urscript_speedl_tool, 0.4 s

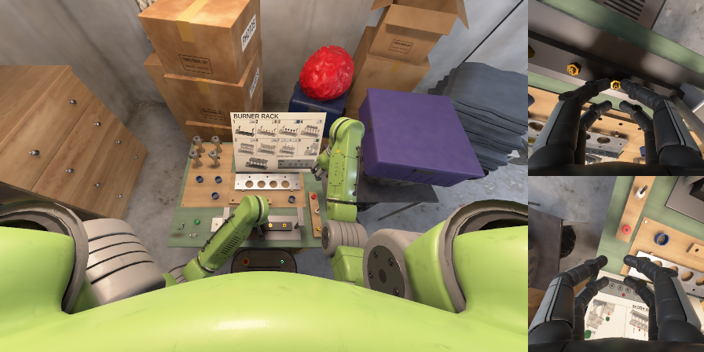R 246 655 359, 0 100 0, -94 0 -35, 22, tips 19 -19 146, 18 19 147, -18 19 147, -18 -19 146. L -39 755 182, -4 99 10, -94 0 -33, 12, tips 19 13 147, 18 -15 147, -18 -13 146, -18 13 146. Base. Head 0 62. Camera 809, 0 88 47, 100 0 0

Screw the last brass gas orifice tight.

speedl(in_tool([0.000, 0.000, 0.000, 0.00, 0.00, 0.00]), a=5) # right
rq_move(211) # right
set_thumb([0.000, 0.000, 0.000]) # right
set_index([0.000, 0.000, 0.000]) # right
set_middle([0.000, 0.000, 0.000]) # right
set_ring([0.000, 0.000, 0.000]) # right
speedl(in_tool([0.014, -0.032, -0.002, 0.22, 0.01, 2.11]), a=5) # left
rq_move(255) # left
set_thumb([0.000, -0.044, -0.023]) # left
set_index([0.000, 0.070, -0.037]) # left
set_middle([0.000, 0.057, -0.032]) # left
set_ring([0.000, -0.057, -0.032]) # left
set_base([0.000, 0.000, 0.000])
set_head([0.00, 0.00])
